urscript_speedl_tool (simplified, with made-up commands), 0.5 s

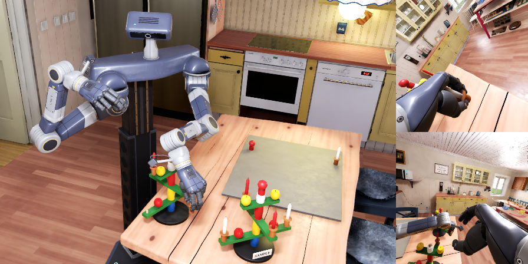R -247 591 1291, 67 74 5, 52 -42 -74, 46, tips 15 16 125, 23 77 126, 6 78 126, -10 40 66, -21 39 59. L 15 887 1144, 10 99 -2, -57 7 82, 10, tips 15 -36 123, 24 -62 125, 5 -60 124, -10 -43 56, -22 -42 51. Base. Camera 1063, 2 46 89, 100 -4 0

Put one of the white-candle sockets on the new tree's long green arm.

right: speedl(in_tool([0.001, 0.000, 0.000, 0.00, 0.00, 0.00]), a=5)
right: rq_move(132)
right: set_thumb([0.000, 0.000, 0.000])
right: set_index([0.000, 0.000, 0.000])
right: set_middle([0.000, 0.000, 0.000])
right: set_ring([0.000, 0.000, 0.000])
right: set_little([0.000, 0.000, 0.000])
left: speedl(in_tool([0.007, 0.000, 0.032, 0.00, 0.00, -0.02]), a=5)
left: rq_move(254)
left: set_thumb([-0.004, 0.016, 0.009])
left: set_index([0.001, -0.007, 0.002])
left: set_middle([0.000, -0.007, 0.004])
left: set_ring([0.000, 0.000, 0.000])
left: set_little([0.000, 0.000, 0.000])
set_base([0.000, 0.000, 0.000])
